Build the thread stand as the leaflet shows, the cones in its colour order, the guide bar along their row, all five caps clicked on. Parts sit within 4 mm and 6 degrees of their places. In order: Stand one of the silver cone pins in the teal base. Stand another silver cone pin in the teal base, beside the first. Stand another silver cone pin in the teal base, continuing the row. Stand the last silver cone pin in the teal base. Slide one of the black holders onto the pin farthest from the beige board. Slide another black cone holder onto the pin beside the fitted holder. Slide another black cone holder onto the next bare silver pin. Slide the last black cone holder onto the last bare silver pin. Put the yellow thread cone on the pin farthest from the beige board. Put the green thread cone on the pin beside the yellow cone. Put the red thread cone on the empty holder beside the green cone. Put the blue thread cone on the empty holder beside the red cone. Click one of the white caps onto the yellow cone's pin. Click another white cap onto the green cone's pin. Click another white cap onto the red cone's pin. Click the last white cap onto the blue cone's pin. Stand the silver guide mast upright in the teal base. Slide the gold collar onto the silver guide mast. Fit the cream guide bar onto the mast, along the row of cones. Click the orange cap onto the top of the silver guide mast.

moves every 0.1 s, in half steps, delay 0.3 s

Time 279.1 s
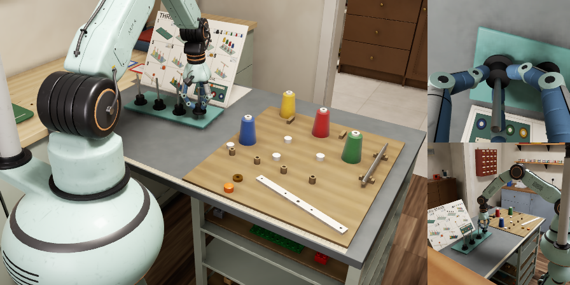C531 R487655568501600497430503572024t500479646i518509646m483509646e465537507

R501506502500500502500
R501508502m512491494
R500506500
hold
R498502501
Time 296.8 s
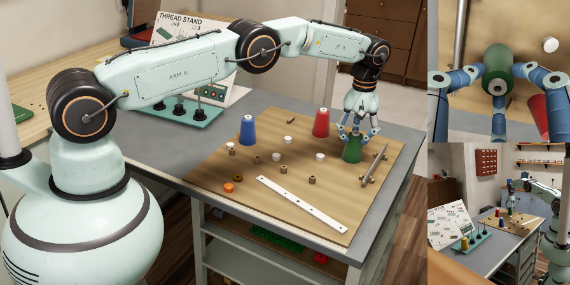C531 R600651506500600500432500573039t500472647i523513647m476514647e522573471

Rm513492494
R498496501t500512496
R484482508
R464466520
R436454536i485490493m514491494
R410450549500498500500t500514495i483489492m516490493
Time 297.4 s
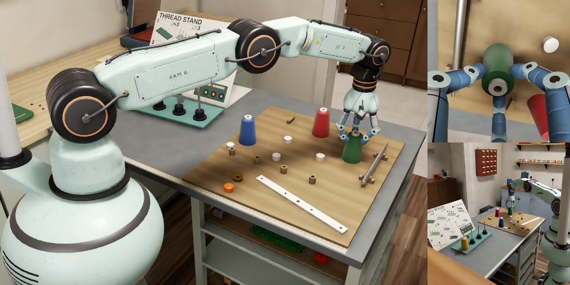C531 R600651506500600500432500573036t500474646i521513646m477514647e522573471

R399452554t500516493i481488490m518489491
R396456556i480488490m519488491
R398460556
R396460557
R398462558
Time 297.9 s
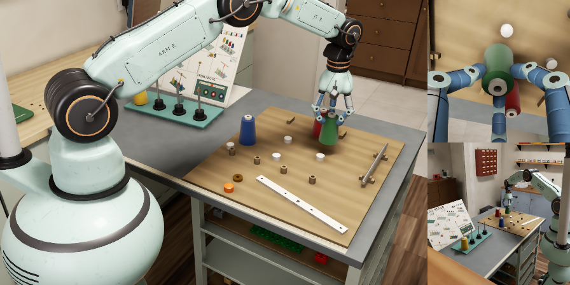C531 R581640517501600500431500573036t500474647i521512646m477514646e510547476

R398462558
R396464557
R398466556
R395468559
R395468559500498502500
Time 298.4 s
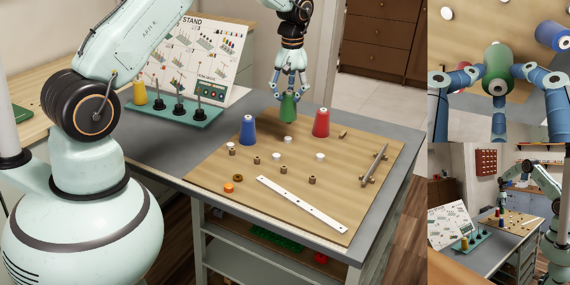C531 R552629532501600500432500573035t500474646i521512646m477514646e492529481

R398470558
R396472557
R396474557
R396472557
R395474559
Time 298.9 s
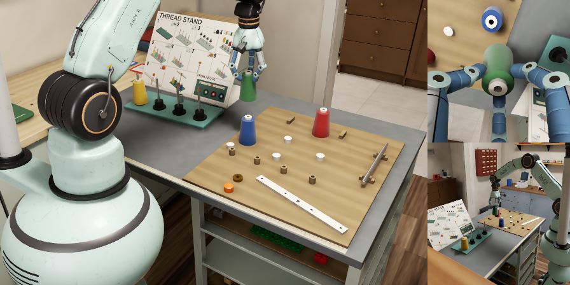C531 R523621548501600500431501572035t500474646i521512646m477514646e476521485

R395478559
R393482559
R393484559
R391488560502498500500
R391492560
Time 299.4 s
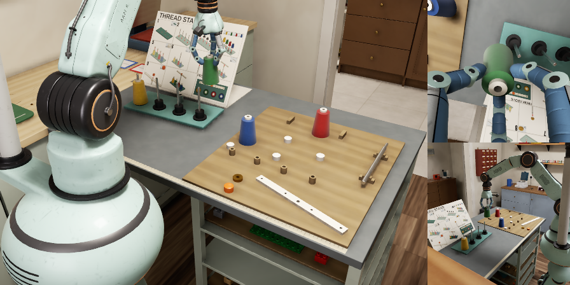C531 R494614564501600500431501572035t500474646i521512646m477514646e463518490

R395502559
R398514556
R417538546
R436562534
R465592518
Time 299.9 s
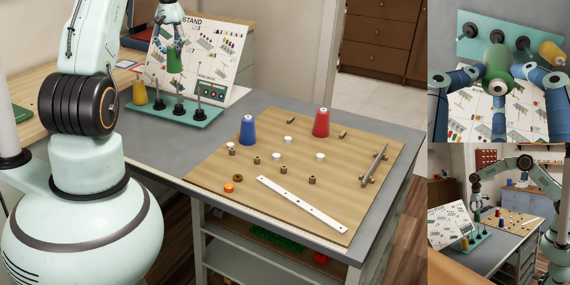C531 R464611581501600500430501572035t500474646i521512646m477514646e450523499

R490608506501500502500
R502596500
R502572499
R500540498
R500512498
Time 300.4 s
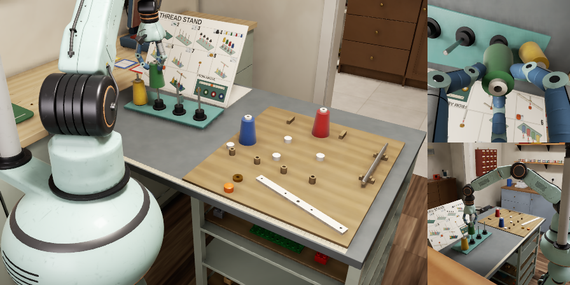C531 R449631588500600500430501572035t500474646i521512646m477514646e445534509

hold
hold
hold
R500504500
R500508500
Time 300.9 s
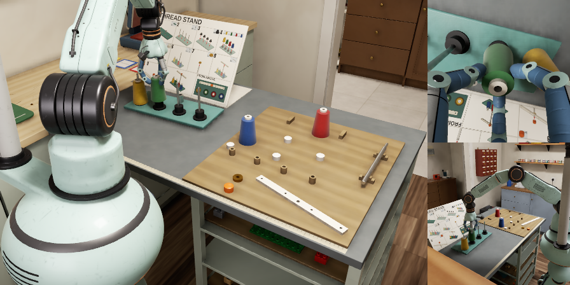C531 R450641588500600500430500572035t500474646i521512646m477514646e445538512

R500508498
R500506500
R498504500
R498504500
hold
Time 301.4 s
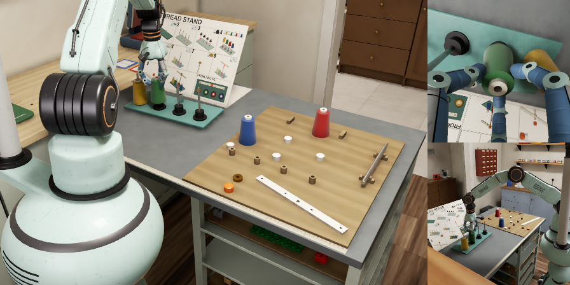C531 R450643588500600500430500572035t500474646i521512646m477514646e445539512

hold
R500500498
R502502499
hold
R501500502
R500500502
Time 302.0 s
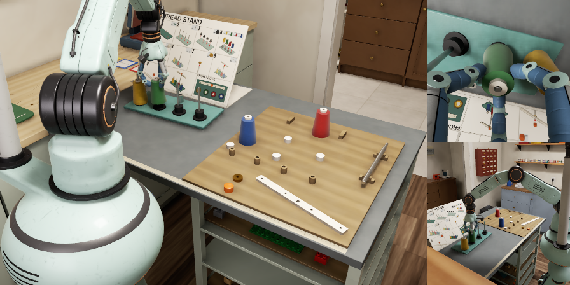C531 R450643588500600500430500572035t500474646i521512646m477514646e445539512

R498502501
R498504500
R500506498
R500508498
R500508500
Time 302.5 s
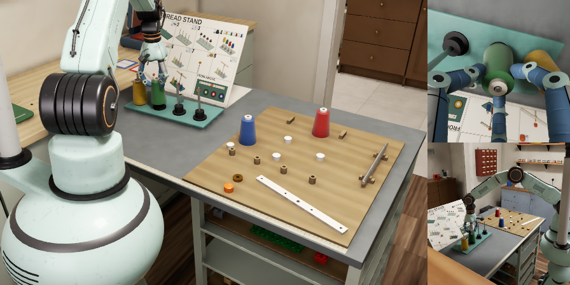C531 R450644588500600500430500572035t500474646i521512646m477514646e445540512

R500508500
R500506500
R500506500
R500508500
R500508500
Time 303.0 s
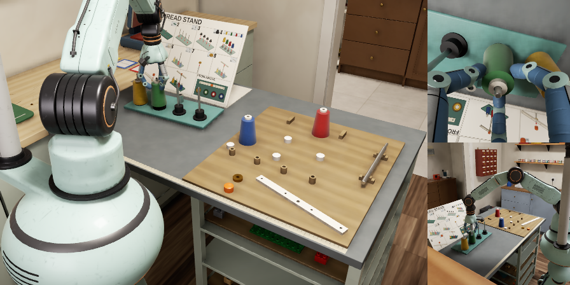C531 R450646588500600500430500572035t500474646i521512646m477514646e445541513

R500506500
Rt501515494m518487490
hold
R500500500
hold
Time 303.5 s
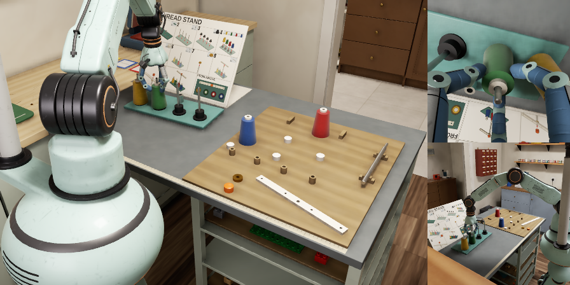C531 R450648588500600500430500572035t500474646i521512646m477514646e445542513

Rt501512496i485491493m514491493
Rt500504499i495497498m505497498
R500498500t500499500i501501500m499501500
R500496500t500497500i503502500m497501500
R500490500t500495500i504502500m496502500
R505468497t500489500i511506500m490505500
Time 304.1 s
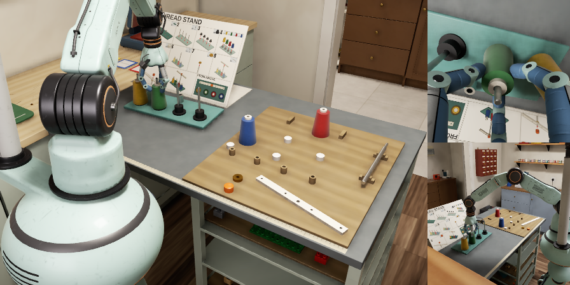C531 R450648588500600500430500572036t500473647i522512647m477514646e445542514

R516442494t500492500i509505500m493504500
R545424484
R576420475
R598436468500500498500
R610458462
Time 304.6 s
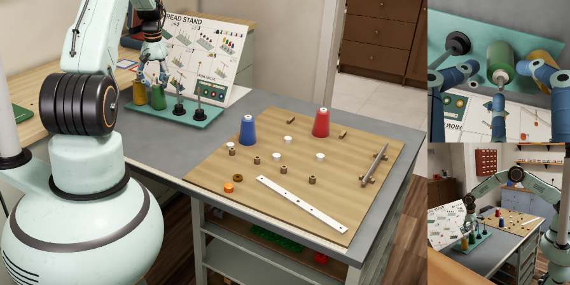C531 R451641588500600500430500572057t500463647i531517647m469518647e446538511

R618472460
R621484459500502498500
R618494460
R621496459501500496500
R619502458501500496500
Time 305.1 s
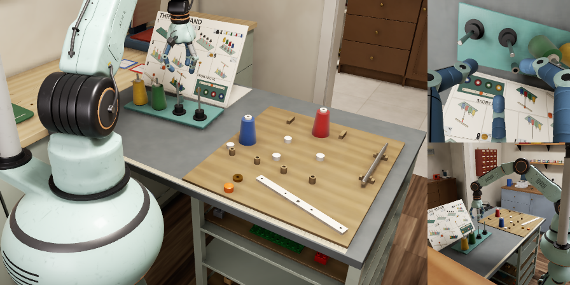C531 R478626578500600501430499572060t500462647i533519647m468519647e458528501

R621506459
R621510459501502496500
R621514459
R619516458501500496500
R616520460
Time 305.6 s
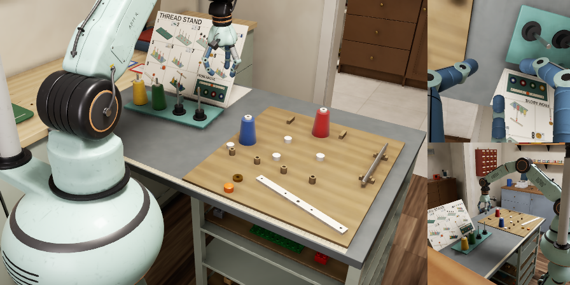C531 R511625567502600502431500572060t500462647i533519647m468519647e472528496

R618520460501500496500
R618522460
R616526460503502497500
R616530460
R614532461
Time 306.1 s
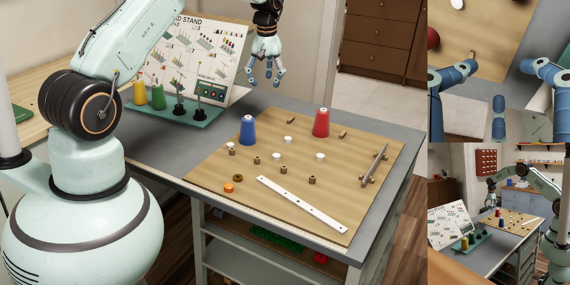C531 R545630556504600503431500572060t500462647i533519647m468519647e489537493

R612536463
R589538470501500496500
R565536478
R533520491
hold
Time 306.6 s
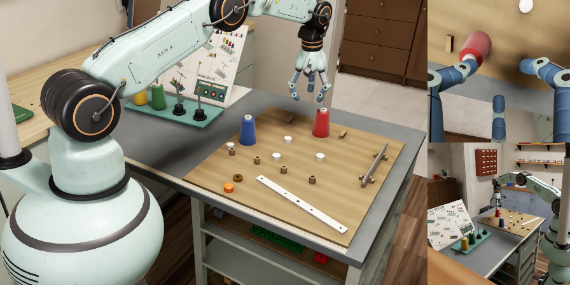C531 R576638545505600504432500573060t500462647i533519647m468519647e507559489

hold
R500500500
R500504500t500506500i495498500m504498500
R499520498
R499538498t500506500i495498500m504498500
